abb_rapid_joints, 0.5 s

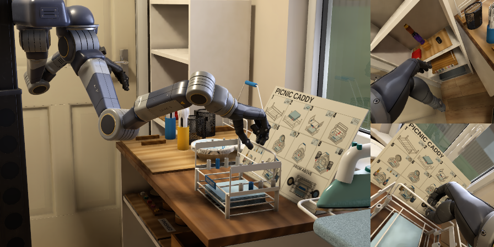R joints 82 50 -15 63 58 -79 -56, 382 -693 160, 31 -8 -95, 94 -12 32, 17, tips 15 31 124, 24 62 125, 7 62 125, -10 41 65, -21 39 59. L joints 69 50 -74 131 38 -98 38, 405 220 177, 0 0 -100, -100 0 0, 96, tips 15 12 123, 21 -106 124, 4 -106 125, -13 -107 122, -28 -104 102. Torso joints 560. Base. Camera -526 -1711 530, 54 81 -23, 83 -55 0
T_ROB_R: MoveAbsJ [82.4,50.0,-14.7,63.3,57.9,-79.2,-56.4], vmax, fine, tool0;
T_ROB_R: g_MoveTo 16.8;
T_ROB_R: Set_thumb [15.3,30.6,124.1];
T_ROB_R: Set_index [23.8,62.4,125.0];
T_ROB_R: Set_middle [6.7,62.4,125.4];
T_ROB_R: Set_ring [-9.9,41.1,64.7];
T_ROB_R: Set_little [-21.3,39.0,59.3];
T_ROB_L: MoveAbsJ [68.5,50.3,-74.2,131.1,37.9,-97.9,38.4], vmax, fine, tool0;
T_ROB_L: g_MoveTo 96.0;
T_ROB_L: Set_thumb [15.0,12.0,123.1];
T_ROB_L: Set_index [21.1,-105.7,124.2];
T_ROB_L: Set_middle [4.0,-106.2,125.3];
T_ROB_L: Set_ring [-12.6,-106.9,121.5];
T_ROB_L: Set_little [-28.2,-104.4,102.2];
Set_torso [559.8];
Set_base [0.0,0.0,0.0];

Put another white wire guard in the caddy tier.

T_ROB_R: MoveAbsJ [82.2,50.0,-14.7,69.5,57.0,-82.4,-51.0], vmax, fine, tool0;
T_ROB_R: g_MoveTo 17.1;
T_ROB_R: Set_thumb [15.2,30.2,124.1];
T_ROB_R: Set_index [23.8,62.5,125.0];
T_ROB_R: Set_middle [6.7,63.4,125.4];
T_ROB_R: Set_ring [-9.9,40.1,65.7];
T_ROB_R: Set_little [-21.0,39.0,59.3];
T_ROB_L: MoveAbsJ [68.6,50.3,-74.2,131.0,37.9,-97.9,38.3], vmax, fine, tool0;
Set_base [-0.3,0.1,0.0];
